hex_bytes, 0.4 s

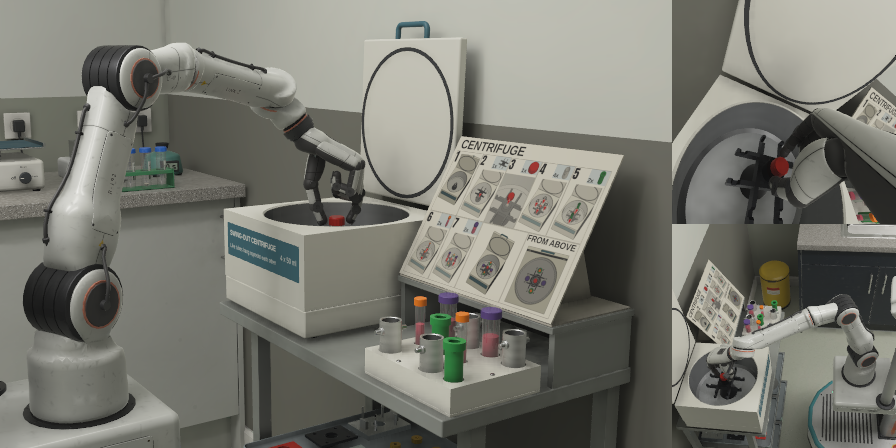R 1 332 1822, 0 100 1, 98 -1 20, 22, tips 20 36 176, 23 97 178, 9 63 94, -15 60 83, -31 58 76. Base. Camera 531, 0 19 98, 100 0 0

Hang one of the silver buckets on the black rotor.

7F87F9781800800800D378008008007F380A7F98017FC83B8037E78698007FA83D800800800
